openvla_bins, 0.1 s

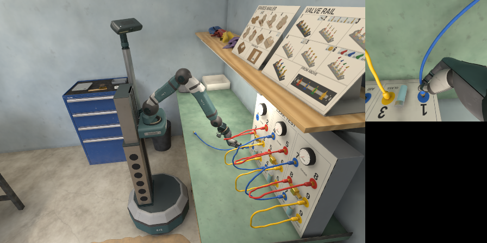R 386 166 1290, 83 42 -36, 4 60 80, 0, tips 16 37 126, 16 55 126, 7 45 62. Base. Camera 909, -6 -85 -52

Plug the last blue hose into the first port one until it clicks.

130 128 128 128 127 128 1 128 128 128 128 128 128 128 128 128 128 128 128
